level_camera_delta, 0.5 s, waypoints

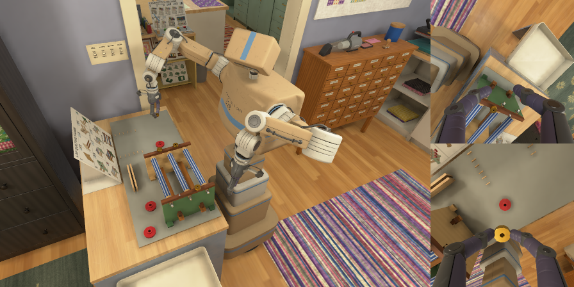R -300 857 1132, 0 100 0, 16 0 99, 22, tips 0 -20 145, 0 19 146. L 91 798 596, -15 99 -8, -42 -14 -90, 34, tips 0 26 146, 0 -25 147. Base. Camera 1116, 2 69 73, 100 -3 0

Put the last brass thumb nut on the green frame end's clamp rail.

R502499497500501500485t500511496i500482493 L502501497500500500501i500500500 B489597554
